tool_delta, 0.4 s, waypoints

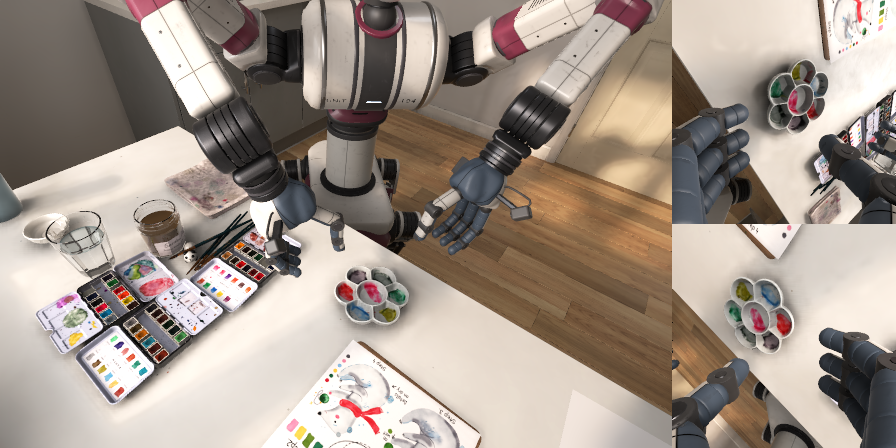R -13 434 397, 42 90 4, -90 43 -9, 60, tips 0 -40 145, 23 38 147, 0 38 147, -23 37 147. L 196 432 443, -48 85 -24, -76 -53 -38, 59, tips 0 40 145, 23 -38 147, 0 -38 147, -23 -37 146. Camera 567, 3 68 73, 100 -5 0

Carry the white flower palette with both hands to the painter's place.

done
